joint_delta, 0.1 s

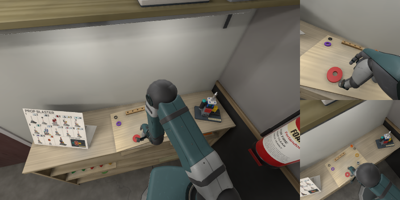R joints -41 58 127 -47 32, 381 320 64, -10 34 -94, 96 27 0, 42, tips 15 8 125, 15 86 125, 6 43 74. Torso joints 781. Base. Head 11 51. Camera 14 188 927, 61 12 -78, 19 -98 0

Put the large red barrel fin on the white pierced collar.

R466515475509503501t500500500i500500500m500500499 B500500500
